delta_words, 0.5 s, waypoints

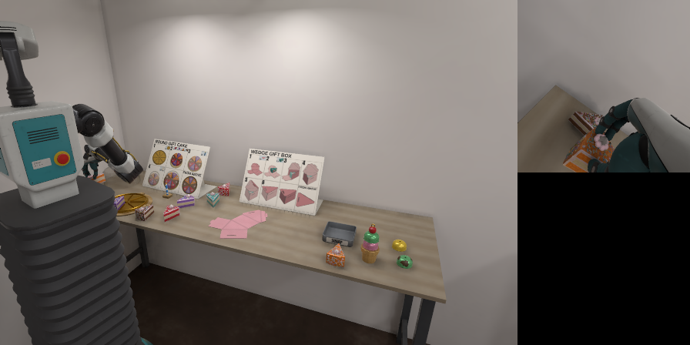R -918 642 1626, -14 99 8, -90 -16 41, 33, tips 15 23 124, 24 70 125, 6 71 125, -10 42 56, -22 42 51. Base. Camera 789, 0 36 93, 100 1 0

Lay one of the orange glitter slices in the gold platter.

R right 49 up 13 away 18 tipaway 1 cw 40 tipright 2 close 15t502519496i499490498m500492498r500500500l500500500 B500500500
